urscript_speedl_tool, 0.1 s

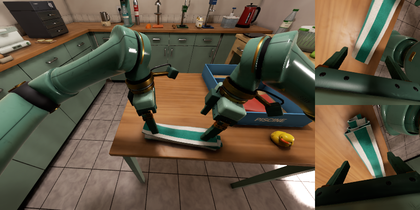R 153 283 195, -22 98 0, -30 -7 -95, 97. L -11 281 218, 22 97 -5, 5 -7 -100, 97. Base. Head 3 46. Camera 395, 0 72 70, 100 0 0

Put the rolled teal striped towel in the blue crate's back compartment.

speedl(in_tool([0.028, 0.008, 0.037, 0.09, 0.42, -0.33]), a=5) # right
rq_move(30) # right
speedl(in_tool([0.067, 0.014, 0.049, 0.06, -0.40, 0.45]), a=5) # left
rq_move(30) # left
set_base([0.000, 0.000, 0.00])
set_head([0.00, 0.00])
